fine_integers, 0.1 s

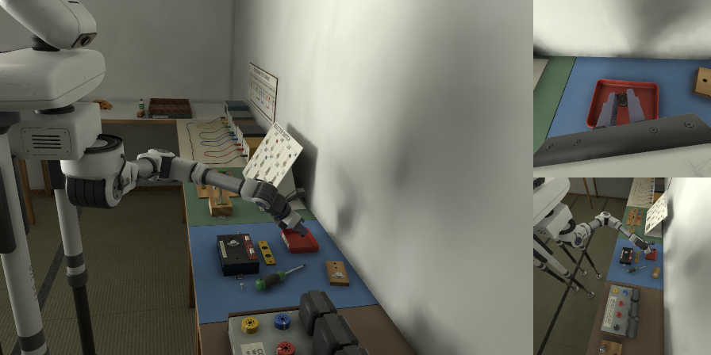R 821 249 56, 65 27 -70, 40 -92 1, 18. Base. Camera 491 -907 709, 16 92 -37, 99 -14 7
82145,24914,5582,-27146,-5670,-11326,1820,0,0,0

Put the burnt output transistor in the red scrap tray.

82138,24854,4980,-27151,-5670,-11327,81,-5,0,0
